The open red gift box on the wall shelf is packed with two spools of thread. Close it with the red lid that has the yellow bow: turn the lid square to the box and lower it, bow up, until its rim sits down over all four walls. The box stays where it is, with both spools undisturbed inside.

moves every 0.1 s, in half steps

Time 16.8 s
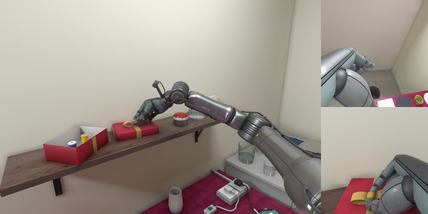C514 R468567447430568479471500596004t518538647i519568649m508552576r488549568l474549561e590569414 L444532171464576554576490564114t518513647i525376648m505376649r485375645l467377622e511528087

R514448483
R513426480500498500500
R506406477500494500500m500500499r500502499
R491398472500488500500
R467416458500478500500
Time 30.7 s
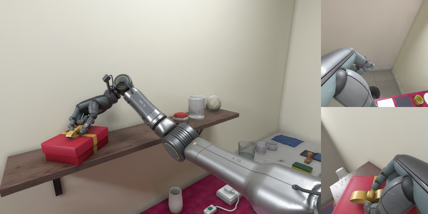C514 R421561405478569431406503533019t518530648i518581650m507552584r488548576l474547567e517571395 L444532171464576554576490564114t518513647i525376648m505376649r485375645l467377622e511528087

R506486499t500501500m500500503r500500503l500501503
R508472499m500500503l501500502
R522454502
R540438504m500500502
R569432510l500499501
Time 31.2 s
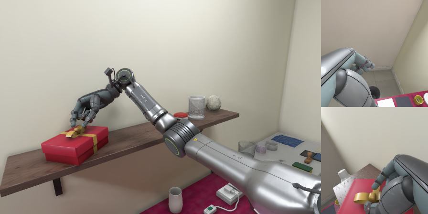C514 R425554405478569431406503533018t518531648i518581650m508552588r488548578l475548570e517567396 L444532171464576554576490564114t518513647i525376648m505376649r485375645l467377622e511528087

R594434514
R607444520
R609458521
R594472517
R574482513
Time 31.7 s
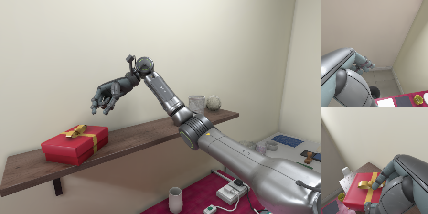C514 R445544409478569431406503533018t518531648i518581650m508552588r488548578l474547570e531565404 L444532171464576554576490564114t518513647i525376648m505376649r485375645l467377622e511528087

R546490506
hold
hold
hold
hold
